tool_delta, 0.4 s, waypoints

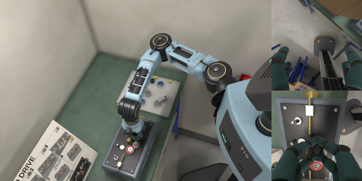R -100 976 449, 0 100 0, 95 0 -32, 0, tips 19 -5 131, 19 6 131, -19 7 132, -19 -5 131. L 28 760 55, 0 100 0, -26 0 97, 112, tips 19 66 131, 19 -66 131, -19 -66 131, -19 66 131. Base. Camera 1978, -8 82 57, 100 10 0

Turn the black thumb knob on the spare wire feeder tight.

R499500500500500618500t500509496i500487493m500484492r500513492 L500500500500500500500 B500500500
